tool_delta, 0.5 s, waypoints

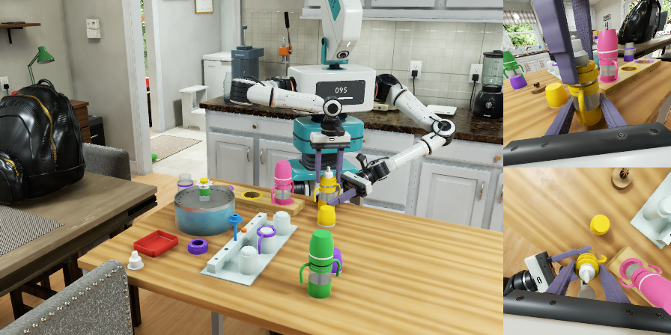R 267 599 1565, 0 100 0, -100 0 -6, 59. L 259 681 1561, -84 27 -47, -49 0 87, 56. Base. Camera 715, 0 33 94, 100 0 0

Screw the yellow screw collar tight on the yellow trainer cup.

R500500502500501620490 L500500500501499500492 B501500500
